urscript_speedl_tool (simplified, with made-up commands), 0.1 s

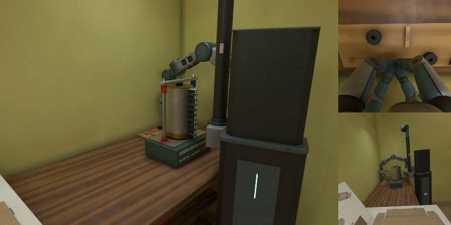R 3 413 1408, 0 100 0, -100 0 -4, 2, tips 0 -10 158, 11 0 158, 0 11 158, -11 0 158. Base. Camera 478, 0 26 97, 100 0 0

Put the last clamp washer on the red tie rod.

speedl(in_tool([-0.004, -0.003, -0.011, 0.00, 0.00, 0.00]), a=5)
rq_move(255)
set_thumb([0.000, 0.000, 0.000])
set_index([0.000, 0.000, 0.000])
set_middle([0.000, 0.000, 0.000])
set_ring([0.000, 0.000, 0.000])
set_base([0.000, 0.000, 0.00])
